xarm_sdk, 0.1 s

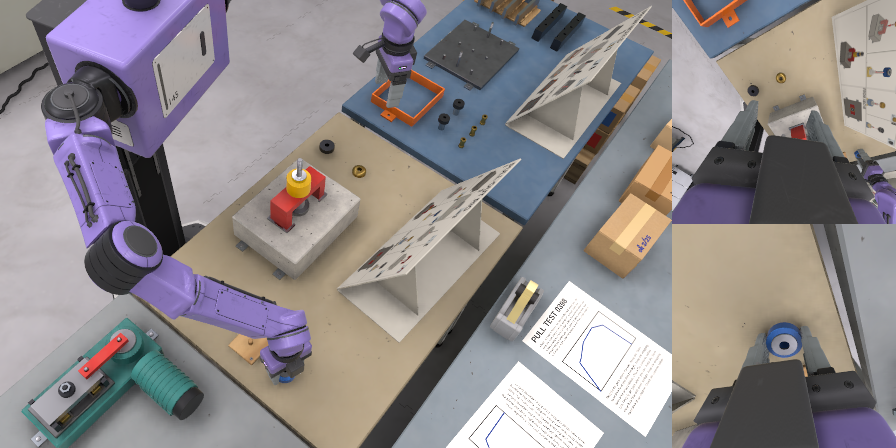R 524 -346 -3, 0 0 -100, -54 -84 0, 46. L 484 260 283, 0 0 -100, 64 -77 0, 70. Base. Camera 716 -770 1237, -16 54 -82, 91 40 8
right.set_servo_cartesian([524.5, -345.9, -3.4, 179.8, 0.2, -32.9])
right.set_gripper_position(420)
left.set_servo_cartesian([484.1, 259.9, 282.6, -180.0, 0.0, 40.0])
left.set_gripper_position(636)
base.move(0.0, 0.0, 0.0)

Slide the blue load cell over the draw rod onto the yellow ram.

right.set_servo_cartesian([524.5, -345.4, -3.1, 179.8, 0.2, -33.0])
right.set_gripper_position(329)
left.set_servo_cartesian([484.2, 260.0, 282.5, -180.0, 0.0, 40.0])
